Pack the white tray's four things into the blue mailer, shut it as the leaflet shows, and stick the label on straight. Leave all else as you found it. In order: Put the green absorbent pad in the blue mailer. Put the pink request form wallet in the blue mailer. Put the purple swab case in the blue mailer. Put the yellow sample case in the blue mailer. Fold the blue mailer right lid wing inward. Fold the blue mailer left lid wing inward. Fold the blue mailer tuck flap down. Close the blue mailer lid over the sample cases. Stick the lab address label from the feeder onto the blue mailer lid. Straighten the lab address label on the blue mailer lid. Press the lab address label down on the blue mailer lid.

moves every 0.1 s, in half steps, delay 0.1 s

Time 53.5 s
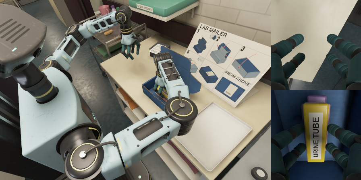C547 R515657385500600500417500443040t519472631i519528631m481528631r481472631e516598308 L476617428500600499442499419036t519526631i519473631m481473631r481526631e403581440

Lr500494500
Li500504500m500504500
Lt500496499i500506499m500506499r500493498
Lt500499500i500502500m500502500r500499500
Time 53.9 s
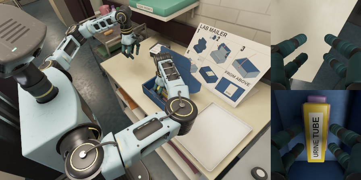C547 R515657385500600500417500444043t519470631i519529631m481530631r481471631e516598308 L476617428500600499442499419024t519520631i519479631m481479631r481520631e403581440

hold
R499482496 Lt500501500
R500454490503500501500
R506426477504500502500 Lr500501500
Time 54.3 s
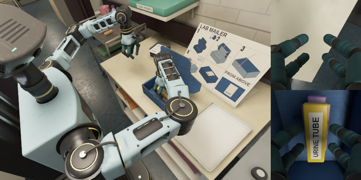C547 R515656385500600500417500443043t519470631i519529631m481530631r481471631e517597307 L476617428500600499442499419023t519520631i519481631m481481631r481519631e403581440

R514410457508500504500
R522406434511500509500
R533408414515500511500
R543414404520500515500e534478384 L512488492498506497500
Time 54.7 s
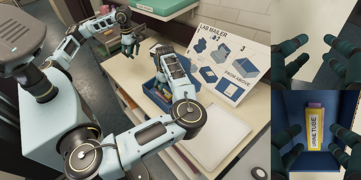C547 R517641377497600506417501444043t519470631i519530631m481530631r481471631e522593295 L476617428500600499442499419023t519520631i519480631m481480631r481520631e403581440

R554420399522500519500 L530474484492516491500
R566428401529500524500 L556460476483530483500
R576432406536498528500 L582454470472544473500
R588438413543498531500 L600466480470546470500
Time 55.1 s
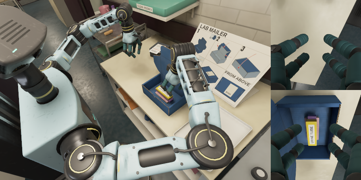C547 R526628361487597521417501444043t519470631i519530631m481530631r481471631e525592273 L482612426505600493433498426023t519520631i519480631m481480631r481520631e408581438

R596444417547500533500 L611488499472538470500
R604456440548500535500 L606510517479524476500
R612476476549500536500 L590520528486514483500
R606496512544500533500e503518537 L563518525492506488500
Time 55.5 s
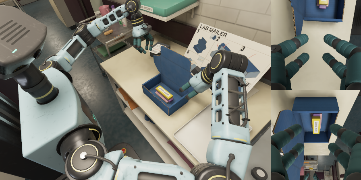C547 R542618349469583546418500443043t519470631i519530631m481530631r481471631e524595261 L501610425516595474419498442023t519520631i519480631m481480631r481520631e421582434

R584512537536502524500 L533512516
R554514540524502513500 L510504508499500496500
R525510526
R508504512504502502500 L496498501
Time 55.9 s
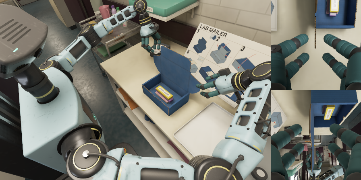C547 R556619355458567561418500443043t519470631i519530631m481530631r481471631e525597269 L507612428519594471417499444023t519520631i519480631m481480631r481520631e424583432

R499502503
hold
hold
hold
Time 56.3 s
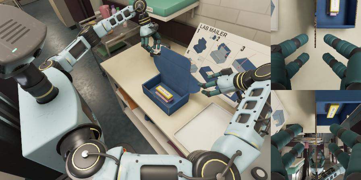C547 R557620355458567562417500444043t519470631i519530631m481530631r481471631e525597270 L507612428519594471418500443023t519520631i519480631m481480631r481520631e424583432

hold
R496498501
R494498502 L496498498
hold
hold
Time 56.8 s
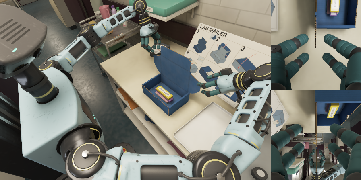C547 R557620356458567562417500444043t519470631i519530631m481530631r481471631e525597270 L507612428519594471418500443023t519520631i519480631m481480631r481520631e424583432

hold
R490510510t500506500i500494500m500494500r500506500 L499516496i500501500m500501500r500498500
R481524522t500501500i500497500m500497500r500502500 L502534489t500496499i500506498m500506498r500493498
R476534531500498500500t500505499i500491498m500491498r500508498 L504548485t500500501i500501500m500501500r500499500
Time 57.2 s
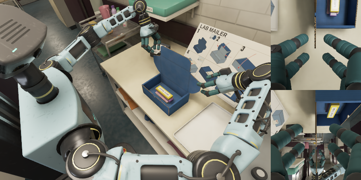C547 R556621357458567562417500444037t519474631i519527631m481527631r481474631e525598270 L507615427519594472418500443022t519519631i519481631m481481631r481518631e423584432

R475536534t500505500i500494500m500495500r500505500 L506552484i500499500m500499500
R476534531t500504500m500495500 L509550484t500501501
R476530529t500504501i500496501m500497501r500503501 L507544485
R481520518t500500501i500499500m500499500r500500501 L505530489
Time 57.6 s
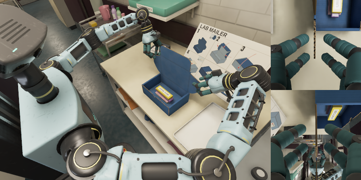C547 R552627363457567561418500443027t519478631i519521631m481522631r481478631e524601272 L509623425519594472418500443022t519519632i519481631m481481631r481518631e424588433

Rt500505499i500493498m500493498r500507498
Rt500501500i500499500m500499500r500501500
Rt500505498i500493498m500493498r500507498
Rt500500501i500501501m500502501r500499501
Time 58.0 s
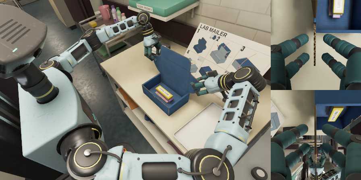C547 R551629364457567561418500443019t519481630i519516630m481517630r481483630e524602273 L509625424519594471418500443022t519519632i519481631m481481631r481518631e424588433

Rt500503499i500496499m500496499r500504499
Rt500499501i500503501m500502501r500498501
Rt500504500i500497501m500497501r500503501 Lt500494499i500504500m500504500r500495500
Ri500497501
Rt500505500m500496500r500504500 Lt500494499r500495500
Rt500505500i500495500m500495500r500505500 Lt500495500i500504500m500504500r500495500
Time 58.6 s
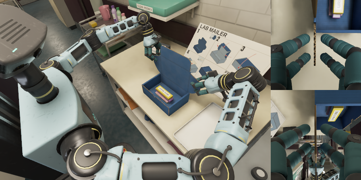C547 R551629364457567561418500443013t519485631i519514631m481515631r481485631e524602273 L509625424519594471418500443013t519514631i519484631m481484631r481514631e424588433

Rt500504500i500495500m500495500r500505500 Lt500496500i500504500m500504500r500495500
Rt500505500i500495500m500495500r500505500 Lt500496500i500504500m500504500r500495500
Rt500505500i500495500m500495500r500505500 Lt500496500i500504500m500504500r500495500
Rt500505500i500495500m500495500r500505500 Lt500496500i500504500m500504500r500495500
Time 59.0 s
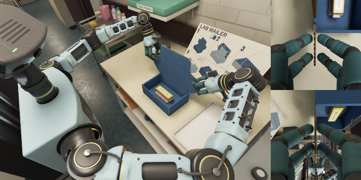C547 R551629364458567561418500443002t519491631i519509631m481510631r481490631e524602273 L509625424519594471418500443004t519509631i519488631m481488631r481509631e424588433

Rt500505500i500495500m500495500r500505500 Lt500496500i500504500m500504500r500495500
Rt500503499i500495498m500496499r500504499 Lt500496500i500504500m500504500
Rt500508495i500485492m500487493r500513493 Lt500498499i500504499m500504499r500495498
Rt500514492i500476486m500478487r500522487 Lt500492496i500513494m500513494r500486493
Rt500516491i500474484m500476485r500525485 Lt500486492i500522488m500522488r500478487
